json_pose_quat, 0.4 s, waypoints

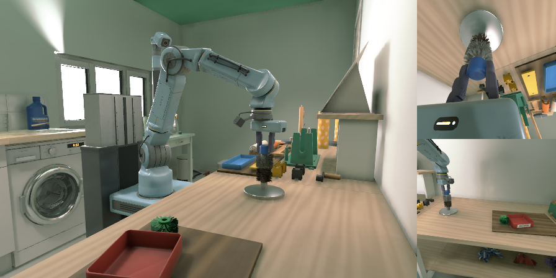R 539 -70 968, 0 0 -100, -95 32 0, 31. Camera 748 -856 1091, -45 89 -12, 89 45 0
{"arm": {"position": [0.539, -0.070, 0.968], "rotation": [0.000, -0.584, 0.811, -0.001], "gripper": 0.031}}

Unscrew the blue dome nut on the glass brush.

{"arm": {"position": [0.541, -0.081, 0.969], "rotation": [-0.002, -0.866, 0.500, -0.002], "gripper": 0.000}}
